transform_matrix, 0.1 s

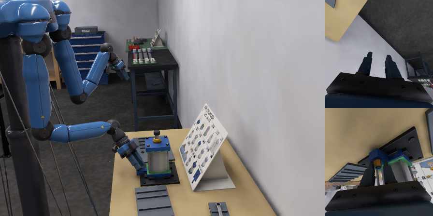R 461 -172 56, 54 -33 -77, 52 86 0, 25. L 382 468 334, 39 34 -86, -64 77 0, 37. Base. Camera 504 -1656 843, 5 95 -32, 100 -6 -3
right matrix: -0.663 0.517 0.541 0.461 0.398 0.856 -0.330 -0.172 -0.634 -0.004 -0.774 0.056; gripper: 0.025
left matrix: -0.657 -0.643 0.393 0.382 -0.549 0.766 0.335 0.468 -0.517 0.004 -0.856 0.334; gripper: 0.037
base: 0.000 0.000 0.000

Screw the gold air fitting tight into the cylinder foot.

right matrix: -0.750 0.232 0.619 0.462 0.182 0.973 -0.143 -0.172 -0.636 0.005 -0.772 0.057
